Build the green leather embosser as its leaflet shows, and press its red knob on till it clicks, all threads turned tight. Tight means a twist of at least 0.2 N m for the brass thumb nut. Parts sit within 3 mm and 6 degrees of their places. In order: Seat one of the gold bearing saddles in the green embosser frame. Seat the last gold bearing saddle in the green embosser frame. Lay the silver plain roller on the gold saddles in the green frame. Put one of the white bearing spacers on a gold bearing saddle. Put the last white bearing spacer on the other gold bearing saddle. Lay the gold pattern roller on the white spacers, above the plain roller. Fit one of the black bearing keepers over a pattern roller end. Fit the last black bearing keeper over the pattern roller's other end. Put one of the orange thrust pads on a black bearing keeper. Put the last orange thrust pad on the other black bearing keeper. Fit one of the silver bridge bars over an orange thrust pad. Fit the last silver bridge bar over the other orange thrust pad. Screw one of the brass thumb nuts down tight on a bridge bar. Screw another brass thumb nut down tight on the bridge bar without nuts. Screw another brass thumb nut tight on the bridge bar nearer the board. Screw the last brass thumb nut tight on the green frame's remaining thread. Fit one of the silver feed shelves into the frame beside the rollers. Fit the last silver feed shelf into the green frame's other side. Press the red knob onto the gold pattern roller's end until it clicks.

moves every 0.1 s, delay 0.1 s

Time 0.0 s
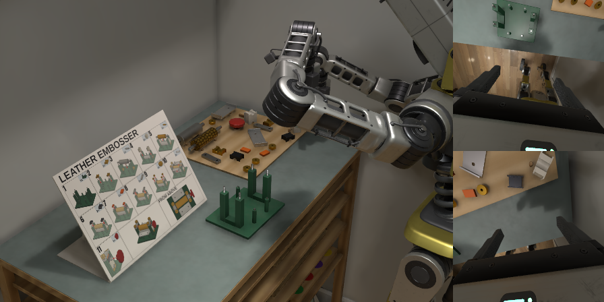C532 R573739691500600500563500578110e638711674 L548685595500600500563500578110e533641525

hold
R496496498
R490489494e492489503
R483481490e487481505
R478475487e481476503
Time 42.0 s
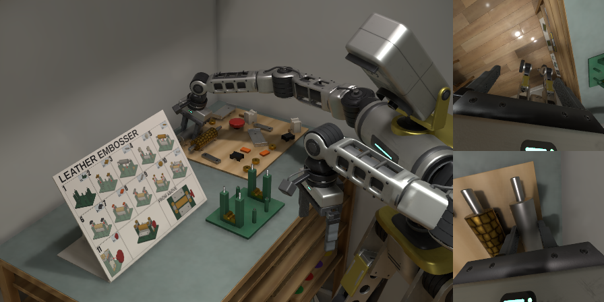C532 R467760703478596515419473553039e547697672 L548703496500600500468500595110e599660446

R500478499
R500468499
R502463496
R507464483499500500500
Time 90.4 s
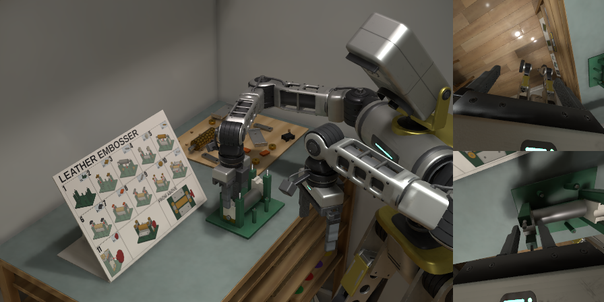C532 R504743582500600500558500581036e528693650 L548703496500600500468500595110e599659446

R494464531500487500500
R490474549500481500500
R488491560501477500500
R487503565501474499500
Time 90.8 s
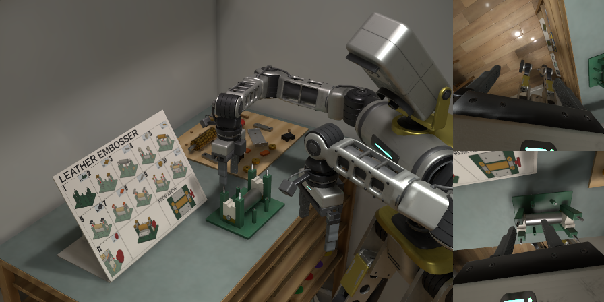C532 R501730597499600499539501592052e536690662 L548703496500600500468500595110e599659446

R487508566500471499500
R488510566500469500500
R488510566501468501500
R487510565501467500500
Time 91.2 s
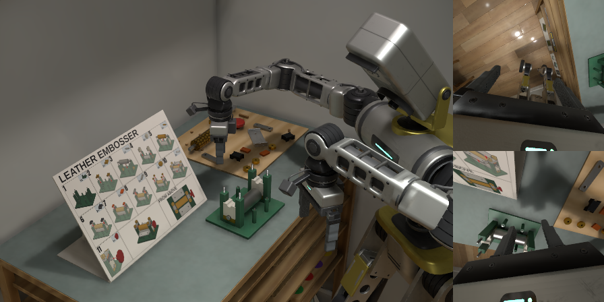C532 R495734626500600499496501600052e550690674 L548703496500600500468500595110e599659446

R487510565500467500500
R487510566500468500500
R487510566501469501500
R487510565501470501500
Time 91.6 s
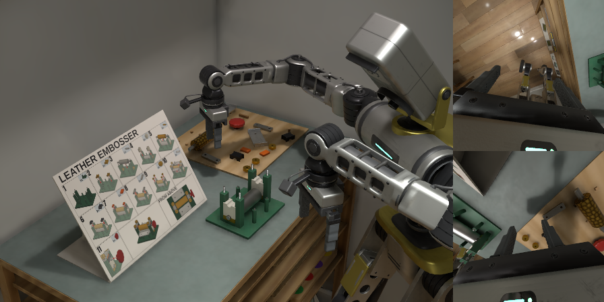C532 R489738655500600499450501586052e557690679 L548703496500600500468500595110e599659446

R487511565501473500500
R487511562501477500500
R488512556500481500500
R491513543501487501500e486500492 Le500501500
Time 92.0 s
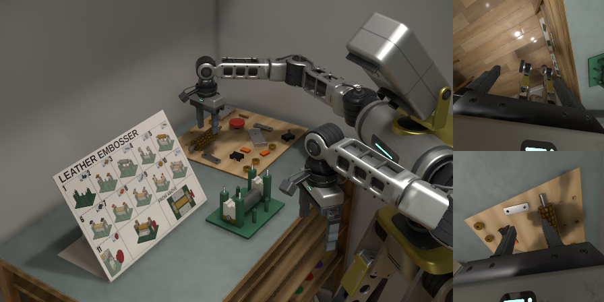C532 R484743683501600499421501562052e554691677 L548703496500600500468500595110e599659446

R494514525501494501500
R496512512501498501500
R498510504
R498506500
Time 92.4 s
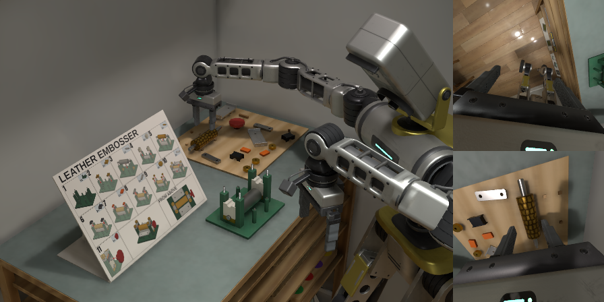C532 R482748694500600500416500555052e551692675 L548703496500600500468500595110e599660446

hold
hold
hold
hold
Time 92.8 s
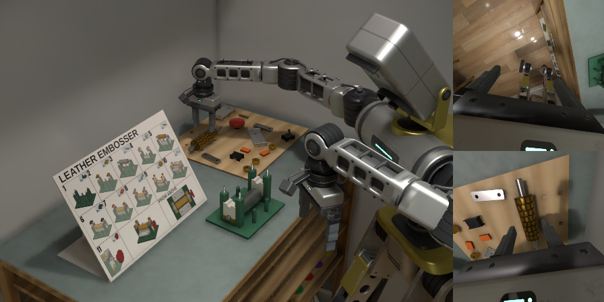C532 R481749693500600500416500555052e551692675 L548703496500600500468500595110e599660446

hold
R500513500
R500525500
R499527500
R500521500
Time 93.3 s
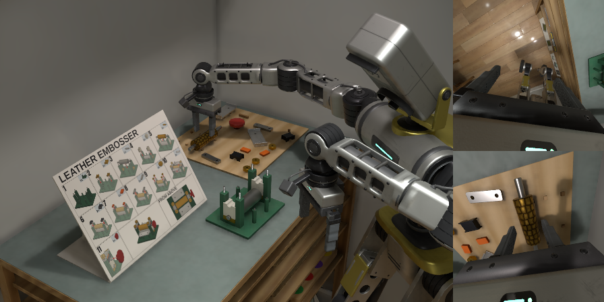C532 R481756693500600500416500555052e550694674 L548703496500600500468500595110e599660446

R500513500
R500508500
hold
hold
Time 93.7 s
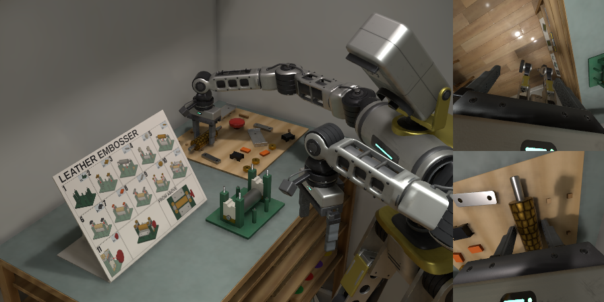C532 R481762693500600500416500555052e550695674 L548703496500600500468500595110e599660446

R500500500500500499460
R500500500500500499460
R500500500500500500460
R500500500500500500490
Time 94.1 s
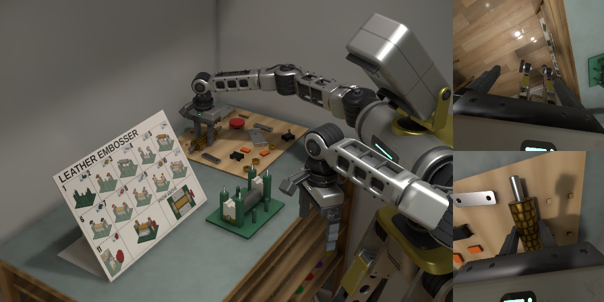C532 R481762694501600500416500555039e549695674 L548703496500600500468500595110e599660446

R500499500500500500490
R500495500500500500490
R500490500
R500484499
